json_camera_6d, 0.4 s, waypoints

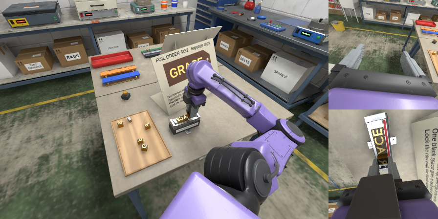R 124 13 684, -1 71 71, -41 -65 64, 24. L -499 225 91, -50 -33 80, 86 -27 43, 94. Base. Head -50 46. Camera 1458, 0 -70 -71
{"right": {"position": [0.124, 0.013, 0.684], "rotation": [-0.913, 0.285, -0.292, -0.408, -0.648, 0.644], "gripper": 0.024}, "left": {"position": [-0.499, 0.225, 0.091], "rotation": [-0.073, -0.906, -0.416, 0.864, -0.266, 0.428], "gripper": 0.094}, "base": [0.000, 0.000, 0.000], "head": [-0.872, 0.794]}

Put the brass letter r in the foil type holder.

{"right": {"position": [0.124, 0.021, 0.692], "rotation": [-0.913, 0.285, -0.293, -0.408, -0.648, 0.643], "gripper": 0.000}, "left": {"position": [-0.499, 0.225, 0.091], "rotation": [-0.073, -0.906, -0.417, 0.864, -0.266, 0.428], "gripper": 0.094}, "base": [0.000, 0.000, 0.000], "head": [-0.872, 0.794]}
